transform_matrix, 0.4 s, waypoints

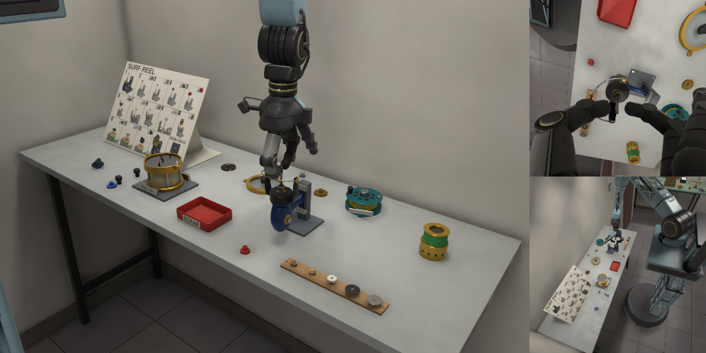R 531 -272 178, 0 0 -100, 98 22 0, 21, tips 0 -24 158, 30 122 159, 0 21 160, -30 122 159. Base. Camera -221 -830 619, 70 56 -44, 63 -78 0
matrix: -0.220 0.976 -0.003 0.531 0.976 0.220 0.002 -0.272 0.003 -0.003 -1.000 0.178; gripper: 0.021; thumb: 0.000 -0.024 0.158; index: 0.030 0.122 0.159; middle: 0.000 0.021 0.160; ring: -0.030 0.122 0.159
base: 0.000 0.000 0.000

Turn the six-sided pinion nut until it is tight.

matrix: -0.220 0.976 -0.003 0.531 0.976 0.220 0.002 -0.271 0.003 -0.003 -1.000 0.186; gripper: 0.028; thumb: 0.000 -0.028 0.158; index: 0.030 0.124 0.157; middle: 0.000 0.026 0.160; ring: -0.030 0.124 0.158
